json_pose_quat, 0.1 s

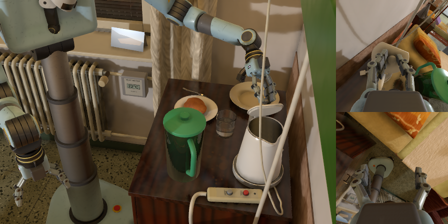R 515 -241 243, 0 0 -100, 0 -100 0, 104. L 599 495 296, 80 -35 -48, -23 -93 29, 23. Camera 1264 -321 1075, -65 42 -64, 55 83 -1
{"right": {"position": [0.515, -0.241, 0.243], "rotation": [0.000, -1.000, 0.000, 0.001], "gripper": 0.104}, "left": {"position": [0.599, 0.495, 0.296], "rotation": [0.188, 0.860, -0.033, 0.474], "gripper": 0.023}}

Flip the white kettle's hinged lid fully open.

{"right": {"rotation": [0.000, -1.000, 0.000, 0.000]}, "left": {"position": [0.579, 0.503, 0.299], "rotation": [0.230, 0.826, -0.048, 0.513], "gripper": 0.013}}
